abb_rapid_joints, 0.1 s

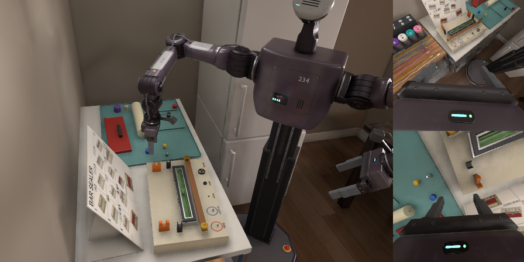R joints 94 99 -108 111 -77 -6 -12, 323 -475 1022, 0 0 -100, 91 40 0, 72. L joints 138 66 -126 102 -62 54 48, 469 217 1287, -2 -67 -74, -100 3 0, 110. Torso joints 879. Base. Camera 1181 124 1830, -75 -35 -57, -46 89 6
T_ROB_R: MoveAbsJ [94.2,98.6,-108.1,111.0,-77.0,-5.8,-12.0], vmax, fine, tool0;
T_ROB_R: g_MoveTo 71.9;
T_ROB_L: MoveAbsJ [137.8,65.7,-126.1,102.4,-62.5,53.5,48.5], vmax, fine, tool0;
T_ROB_L: g_MoveTo 110.0;
Set_torso [878.5];
Set_base [0.0,0.0,0.0];

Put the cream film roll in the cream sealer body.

T_ROB_R: MoveAbsJ [90.6,107.2,-106.2,109.4,-75.3,-5.5,-8.9], vmax, fine, tool0;
T_ROB_L: MoveAbsJ [137.5,65.8,-126.3,102.5,-62.1,53.2,48.4], vmax, fine, tool0;
Set_torso [881.9];
Set_base [0.1,0.1,0.0];
